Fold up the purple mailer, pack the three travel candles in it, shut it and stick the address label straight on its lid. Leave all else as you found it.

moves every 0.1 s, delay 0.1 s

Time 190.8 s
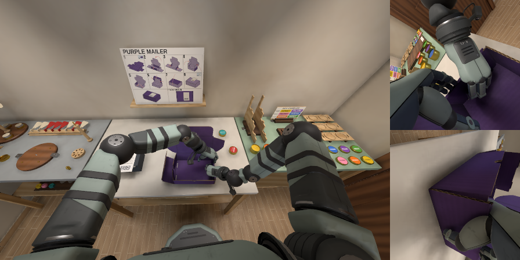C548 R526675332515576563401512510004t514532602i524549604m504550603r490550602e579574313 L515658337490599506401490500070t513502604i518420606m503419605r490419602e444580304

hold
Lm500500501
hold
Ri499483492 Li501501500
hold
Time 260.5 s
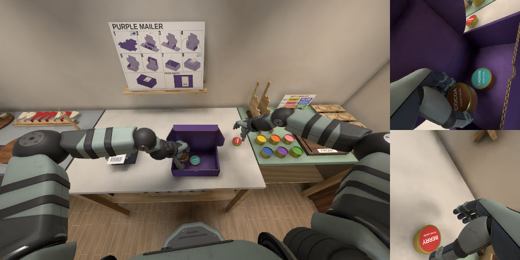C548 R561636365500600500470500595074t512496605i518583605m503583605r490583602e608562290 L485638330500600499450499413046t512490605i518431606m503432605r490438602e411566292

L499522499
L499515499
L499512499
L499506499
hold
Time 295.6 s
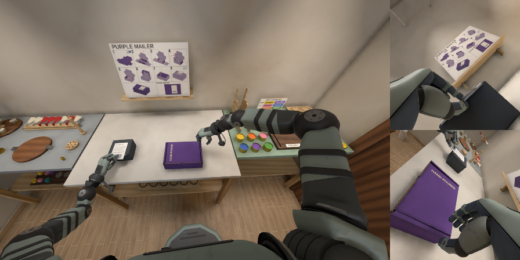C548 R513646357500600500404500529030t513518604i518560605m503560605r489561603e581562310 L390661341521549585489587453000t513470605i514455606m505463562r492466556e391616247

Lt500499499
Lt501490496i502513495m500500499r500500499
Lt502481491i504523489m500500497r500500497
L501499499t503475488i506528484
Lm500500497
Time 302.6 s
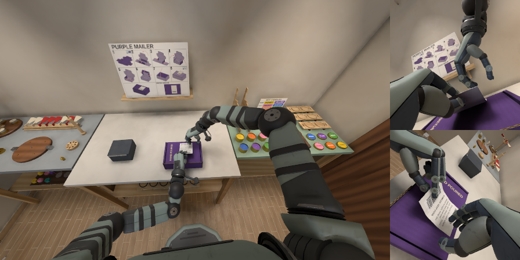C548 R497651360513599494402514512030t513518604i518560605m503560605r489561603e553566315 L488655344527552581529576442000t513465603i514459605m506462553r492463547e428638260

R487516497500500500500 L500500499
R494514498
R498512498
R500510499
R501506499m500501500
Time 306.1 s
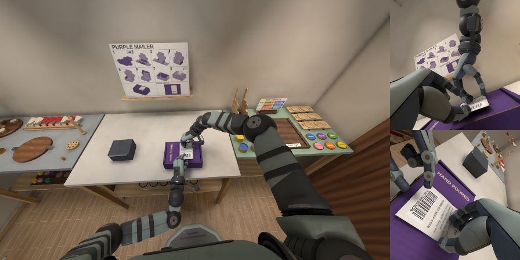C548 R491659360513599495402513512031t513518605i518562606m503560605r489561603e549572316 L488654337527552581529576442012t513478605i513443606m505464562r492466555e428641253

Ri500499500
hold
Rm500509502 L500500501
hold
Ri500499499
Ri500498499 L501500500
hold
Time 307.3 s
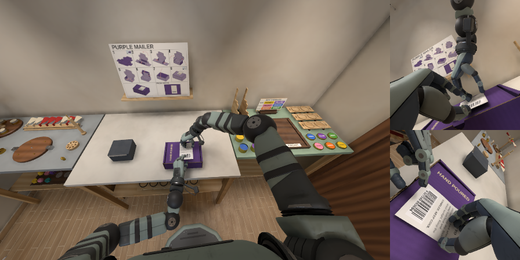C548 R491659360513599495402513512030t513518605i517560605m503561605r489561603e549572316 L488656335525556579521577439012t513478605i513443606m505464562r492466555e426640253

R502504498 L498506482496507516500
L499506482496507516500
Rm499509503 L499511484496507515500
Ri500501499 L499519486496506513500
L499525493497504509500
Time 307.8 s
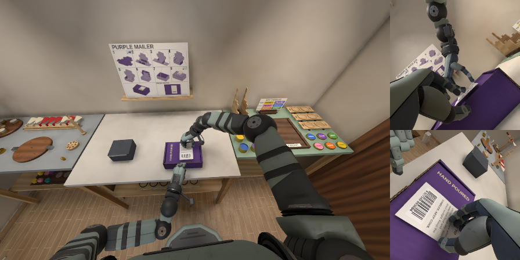C548 R491659360513599495402514512031t513518605i517560606m503561605r489561603e549572316 L487660326517568572492574433012t513478605i513443606m505464562r492466555e417637252

R501503499 L499526502e502502498
L500519509500501501500e505502500
Ri500499501 L500509511
L500501508
Rm500508503 L500499504
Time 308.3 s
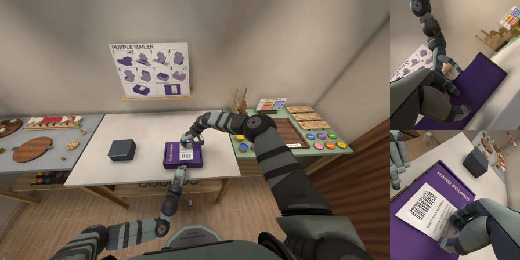C548 R491659360513599495402514512031t513518605i518561605m503561605r489561603e549572316 L486670328515570570486572432012t513478605i513443606m505464562r492466555e418637251

hold
hold
hold
R502503495
R502503488
R502503482m500508502
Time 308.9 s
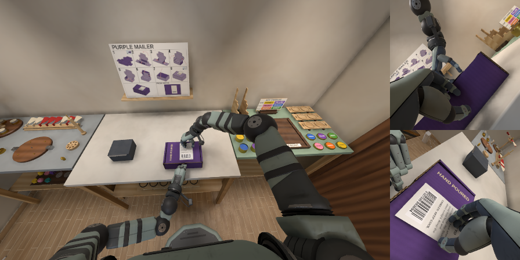C548 R492659359513599495402514512031t513518605i517560606m503562606r489561603e550571316 L486670328515570570486572432012t513478605i513443606m505464562r492466555e418637252

R502504479
R502504478
R503503478m501504502 L500500499
R503503478m501503501
R503503479m501502501
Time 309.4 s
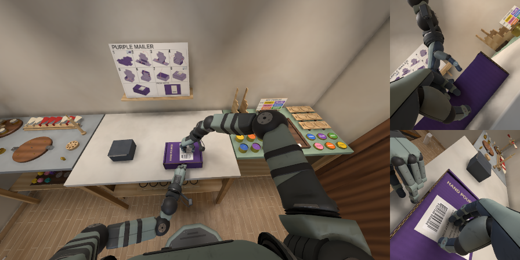C548 R492659350513599495402513512033t513518605i517560606m503565607r489561603e555568316 L486670328515570570486572432012t513478605i513443606m505464562r492466555e418637252

R502503480m501500500
R502503480m501500500
R502502480m501499500
R502502480m501499501
R502502484m500499501
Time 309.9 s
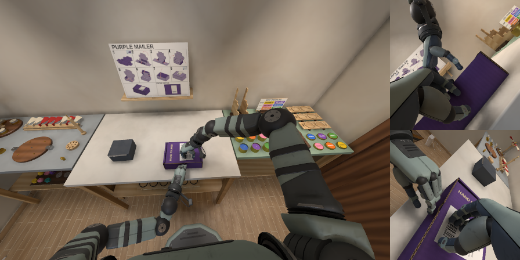C548 R493659340513599495402514512031t513518605i517560606m504563606r489561603e559565315 L486670328515570570486572432012t513478605i513443606m505464562r492466555e418637252

Rm500499500
R501501496
hold
R501501498
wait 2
R508484498500501500500t500498500i500503500m500503500r500502500 L485494488499501500500t500503500i500497500
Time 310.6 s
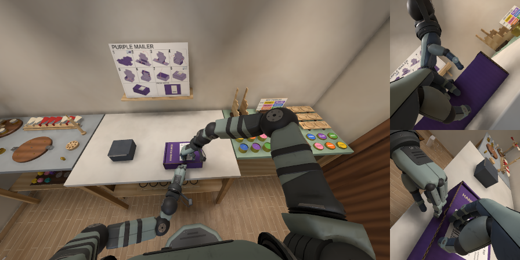C548 R493659339514599494402514512031t513518605i517560606m504561605r489561603e560565315 L486670328515570570486572432012t513478605i513443606m505464562r492466555e418637252

R516468497500503501500t500494500i500506500m500507500r500506500 L468487478499502501500t500506500i500494500
R526463496502507503500t500491500i500509500m500509500r500509500 L458478481497505502500t500509500i500491500
R534472494503511505500t500489500i500510500m500510500r500511500 L457472491496507502500t500511500i500489500e445459493
R538480494504514507500t500489500i500511500m500510500r500511500 L457470499495508502500t500512500i500489500e445450493
R539484494504514507500t500489500i500511500m500510500r500511500 L458470501494509502500t500510500i500490500e450443491
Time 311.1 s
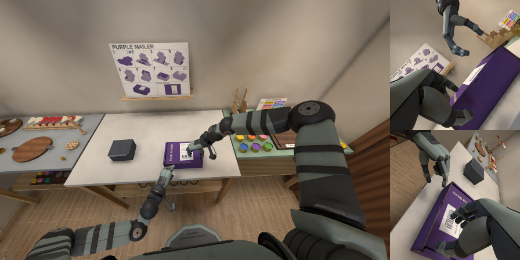C548 R504646337508600496403508524051t512508605i518571606m504572606r489572603e574556311 L469661322519574565479568429028t513489605i513432606m505464562r492466555e400626248

R539485494504514507500 L457469502494509502500e455438487
R538485493504515507500 L457469501494509502500
R537484492503515507500 L457469501494509502500
R535486493503513506500 L460471500495508502500
R523491496502508504500 L474482499496505502500
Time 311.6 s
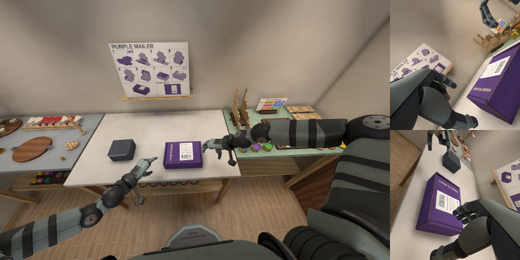C548 R525637334494600503414493550069t512498605i518580606m504580606r489581603e604556294 L445643322525581553465559427040t513497605i513424606m505464562r492466555e376590237

R509497498501503501500
L499500501
hold
hold
hold
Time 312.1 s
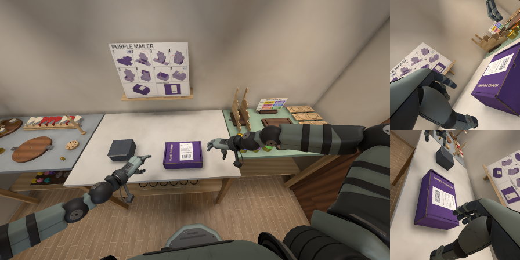C548 R527637334493600504415492552069t512498605i518580606m504580606r489581603e606556291 L443642322526582551463557426041t513497605i513424606m505464562r492466555e376587235

L501499497
R500500498 L501499497
hold
hold
hold
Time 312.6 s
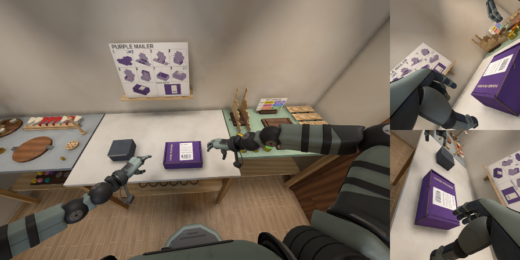C548 R527637334493600504415492552069t512498605i518580606m504580606r489581603e606556292 L443642322526582551463557426041t513497605i513424606m505464562r492466555e375587235

hold
hold
hold
hold
hold
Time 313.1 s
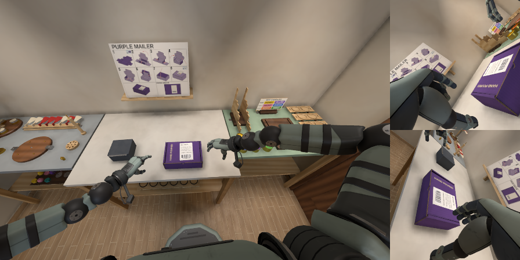C548 R526637334493600504415492552069t512498605i518580606m504580606r489581603e606556292 L443642322525582551463557426041t513497605i513424606m505464562r492466555e375587235

hold
hold
hold
hold
hold
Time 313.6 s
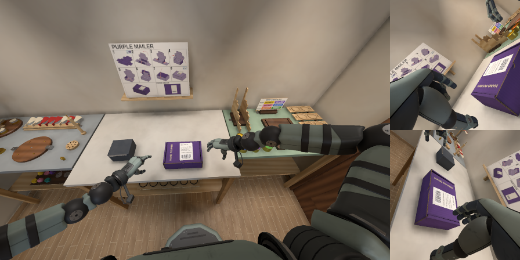C548 R527637334493600504415492552069t512498605i518580606m504580606r489581603e606556292 L443642322525582551463557426041t513497605i513424606m505464562r492466555e375587235

done
